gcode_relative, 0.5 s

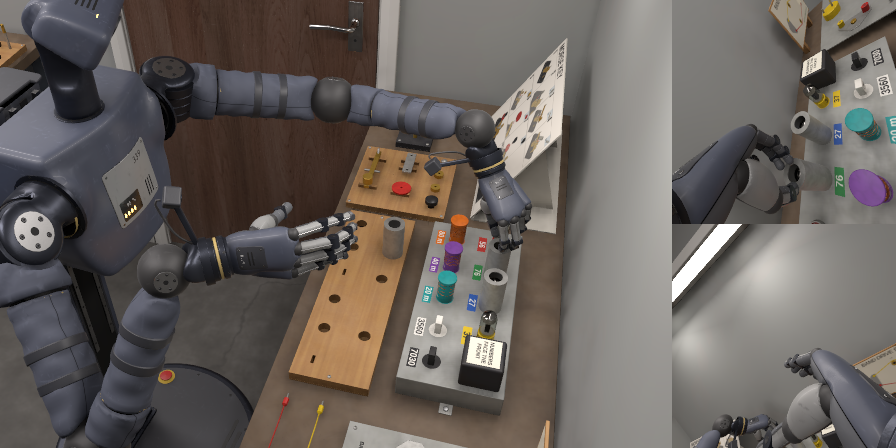R 498 -91 385, 33 93 -14, 92 -28 29, 96, tips 15 -12 123, 21 106 124, 4 106 125, -13 107 122, -28 104 102. L 740 265 103, 15 13 -98, -67 75 0, 23, tips 15 -26 124, 24 -64 126, 6 -65 125, -10 -41 66, -22 -39 59. Base. Camera 789 -815 1072, -25 70 -67, 94 34 0

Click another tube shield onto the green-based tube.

T2 G91 G1 X0.3 Y0.1 Z-3.9 A-6.2 B9.7 C11.5 S16.7
T2 M100 (thumb) 0.1 -2.1 0.3
T2 M100 (index) 0.3 -0.4 -0.5
T2 M100 (middle) 0.2 -0.6 -0.5
T2 M100 (ring) 0.0 1.0 -0.2
